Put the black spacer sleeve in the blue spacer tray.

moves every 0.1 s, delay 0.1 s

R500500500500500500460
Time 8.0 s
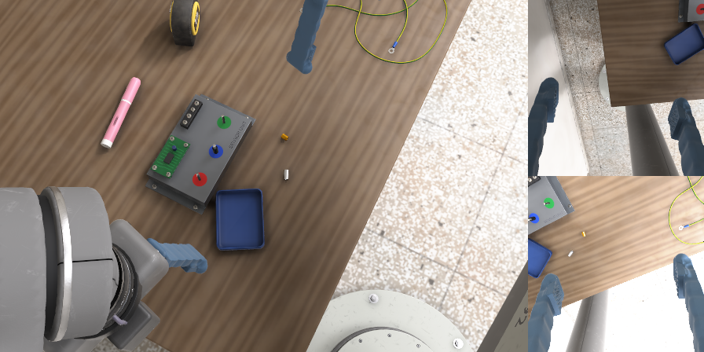C571 R520652351500600500568500573124e594602385 L468642265500600500568500573124e436586189

R497501498500500500460
R492503496500499500460
R481508490500497500500
R469513484500496500460
R459519478500494500460
R452524475500493500460
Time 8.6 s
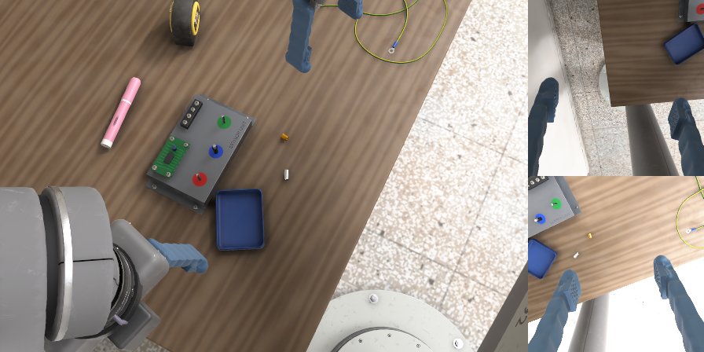C571 R513654348500600500566500575084e584604385 L468642265500600500568500573124e436586189

R450529474500492501460
R450534474500492501460
R452538475500492501475e451523482
R455542476500493501500
R460545479500493501500
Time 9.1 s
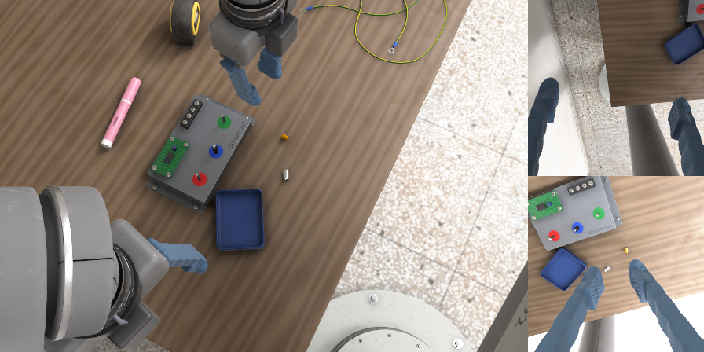C571 R492668337501600500557500582024e561611379 L468642265500600500568500573124e436586189

R466547482500493501500
R475546486500493501500
R482541491500494502500
R490533495
R496523498500498501500e499516496
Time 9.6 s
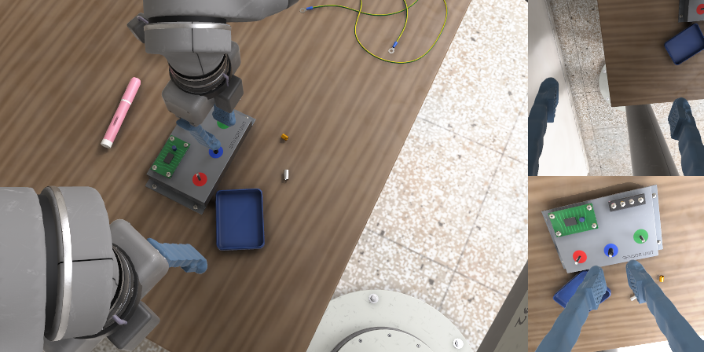C571 R480685331501600500549500587024e552619373 L468642265500600500568500573124e436586189

R499513499
hold
hold
hold
R499505501
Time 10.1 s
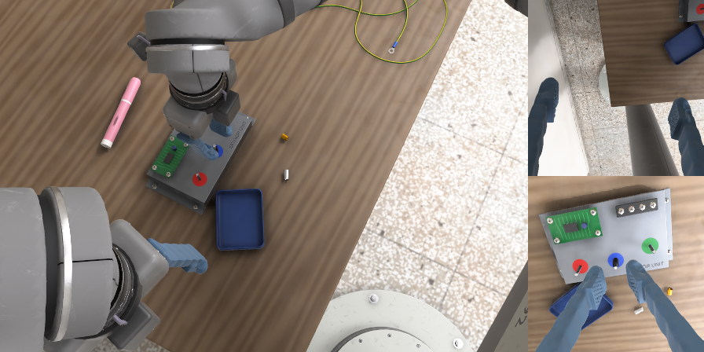C571 R479691330500600500547500588024e551623372 L468642265500600500568500573124e436586189

R499509501
R499516501500499500500e500504499
R499519501e499501499
R499519501
R499516500501500501500
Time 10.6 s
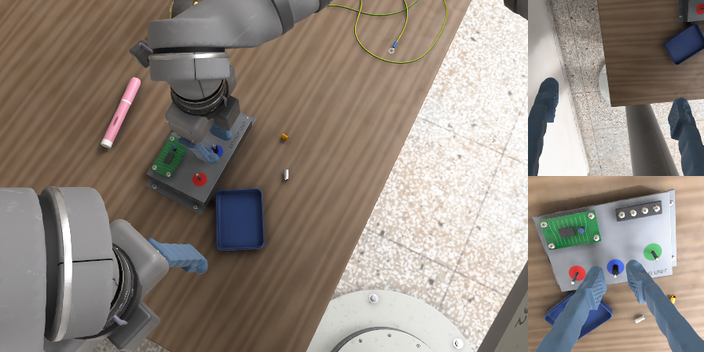C571 R478697331500600500547500588024e551624371 L468642265500600500568500573124e436586189

R500512500
R500508500
hold
hold
hold
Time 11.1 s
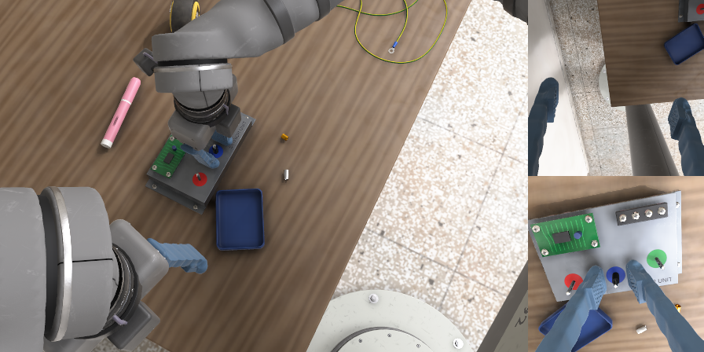C571 R478701331499600501547500588024e551626371 L468642265500600500568500573124e436586189

R500500500500500500476
hold
hold
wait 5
R500497500
R500494500
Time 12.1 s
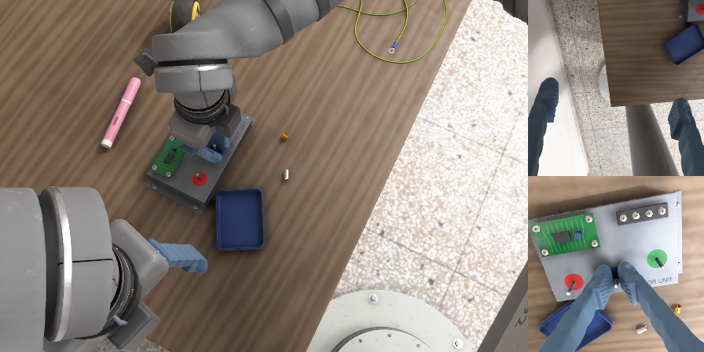C571 R478701331499600501547500588007e551626371 L468642265500600500568500573124e436586189

R500488500
R500485500
R500481500
R501479499
R504476491
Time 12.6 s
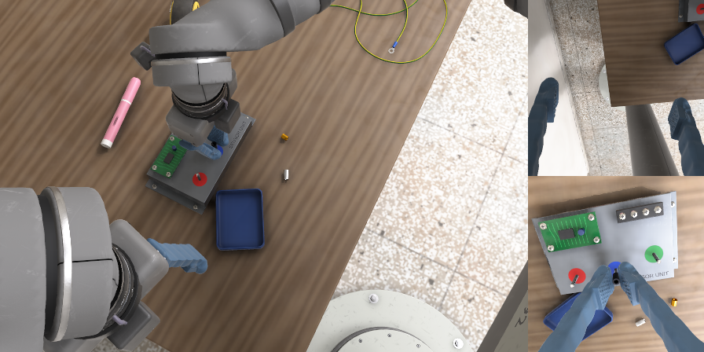C571 R478696331499600501547500588007e551623372 L468642265500600500568500573124e436586189

R508476480
R514483464499500499500
R518493452
R520507448e486514488
R519518451e487522486
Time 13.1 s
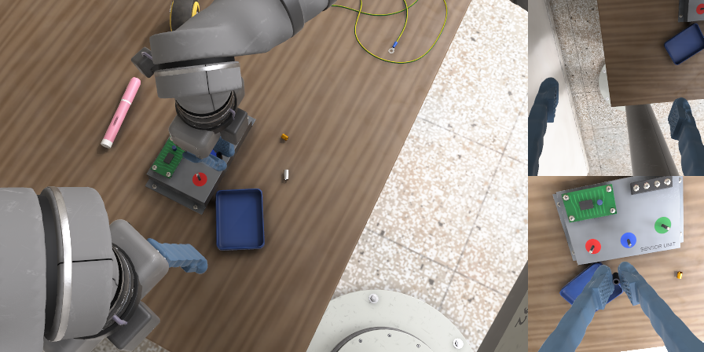C571 R482688321499600501547500588007e549619371 L468642265500600500568500573124e436586189

R515525463
R510527475
R505523486499500500500
R502517494
R501510498
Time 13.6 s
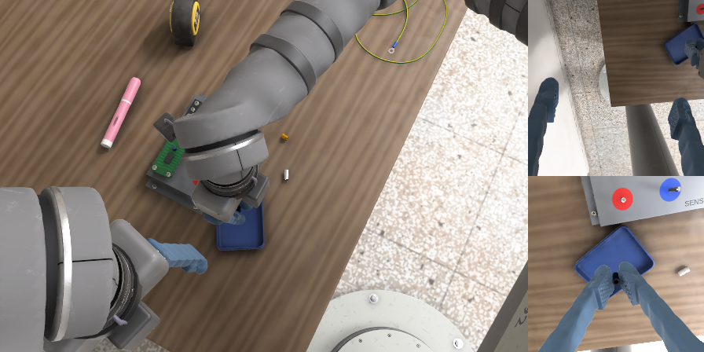C571 R488697306500600500547500588007e544627366 L468642265500600500568500573124e436586189

hold
hold
hold
R499503501
R499507501
R499511501
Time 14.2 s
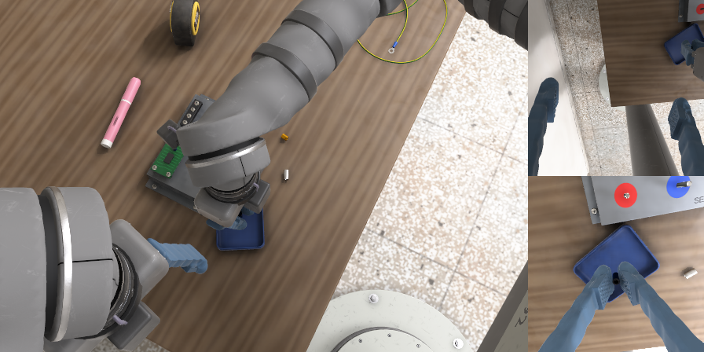C571 R488700305500600500547500588007e545629366 L468642265500600500568500573124e436586189

R500513501
R500512500
R500511500501500501500
R500508500
R500505500
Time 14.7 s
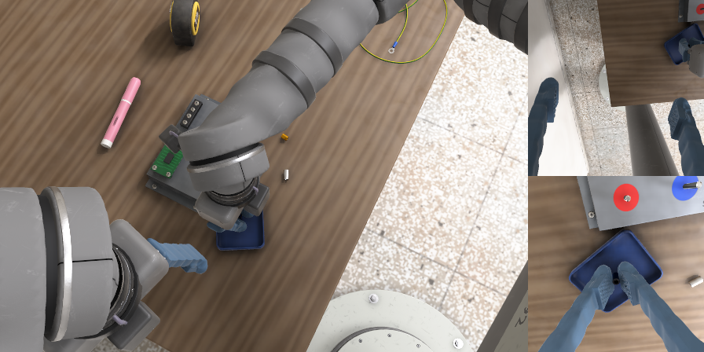C571 R487704305500600500547500588007e545632365 L468642265500600500568500573124e436586189

R500503500500500500500
R500501500
hold
hold
R500500500500500500512
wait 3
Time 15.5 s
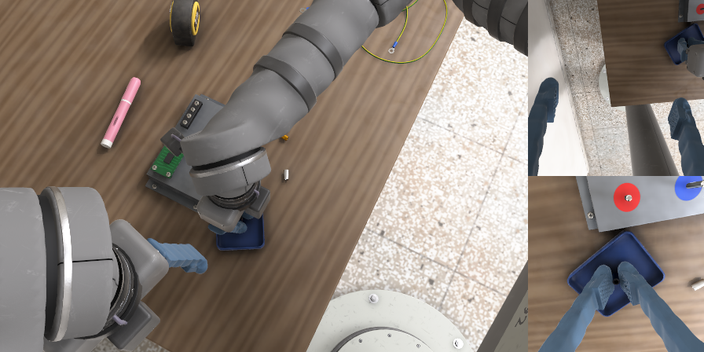C571 R487706305500600500547500588007e545632365 L468642265500600500568500573124e436586189

hold
hold
R500498500
R500493500
R500484500
R500475500e498488503
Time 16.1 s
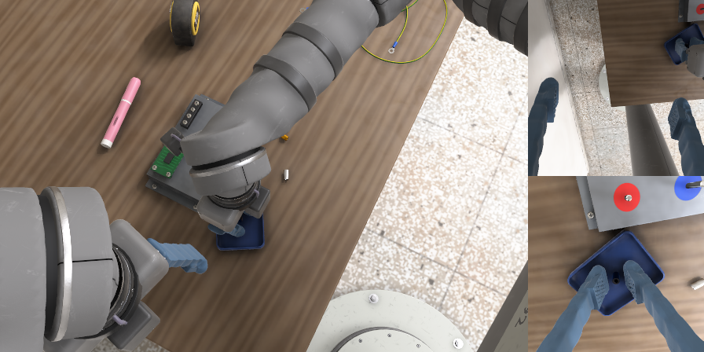C571 R487705305500600500547500588019e545631366 L468642265500600500568500573124e436586189

R500465500500500500536e497483504
R500458500
R499453501
R500455500
R500461500
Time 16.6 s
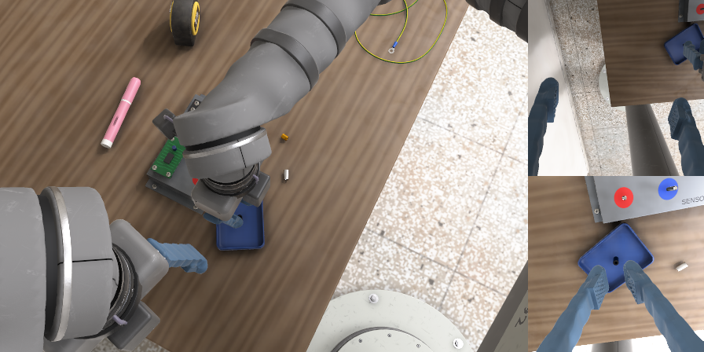C571 R487691306499600500547500588024e544624367 L468642265500600500568500573124e436586189

R500471499
R501481499
R500490500
hold
hold
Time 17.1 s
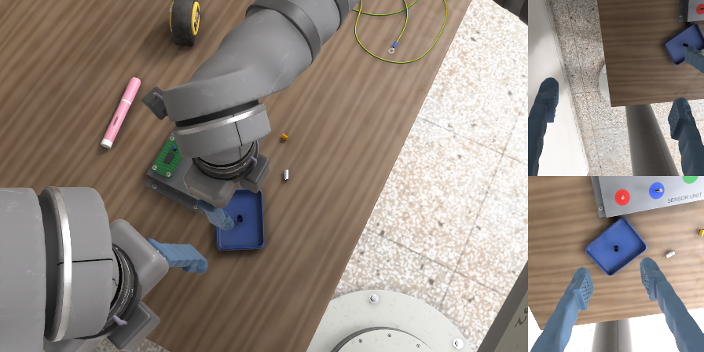C571 R488678305499600500547500588055e543616368 L468642265500600500568500573124e436586189

hold
hold
hold
hold
hold
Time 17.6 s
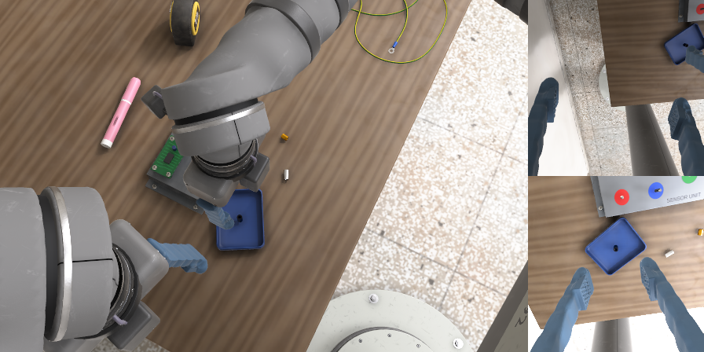C571 R488678306500600500547500588055e543616368 L468642265500600500568500573124e436586189

hold
hold
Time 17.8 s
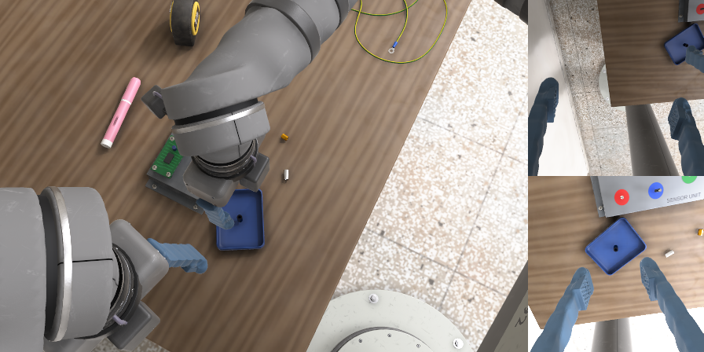C571 R487678306500600500547500588055e543616368 L468642265500600500568500573124e436586189

hold
hold
hold
hold
hold
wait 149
done
